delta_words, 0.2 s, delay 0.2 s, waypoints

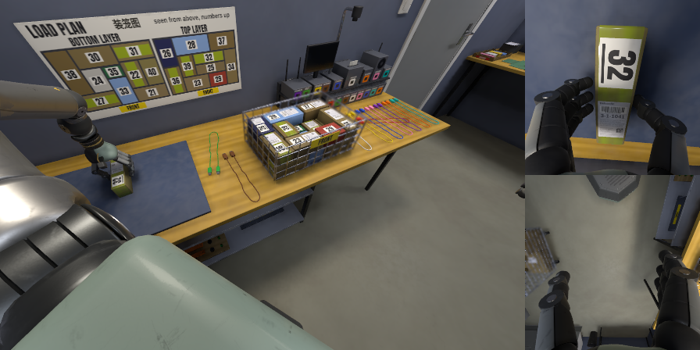R 453 220 114, 0 100 0, -54 0 84, 126, tips 0 -75 145, 23 74 147, 0 74 147, -23 74 147. L -572 558 499, 0 100 0, -88 0 -48, 57, tips 0 38 145, 23 -37 147, 0 -37 147, -23 -37 147. Base. Head 29 49. Camera 615, 0 75 66, 100 0 0

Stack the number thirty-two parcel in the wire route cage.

R right 0 tipaway 0i500500500m500500500r500500500 L right 0 tipaway 0 close 10t500493500i500505500m500505500r500505500 B500500500
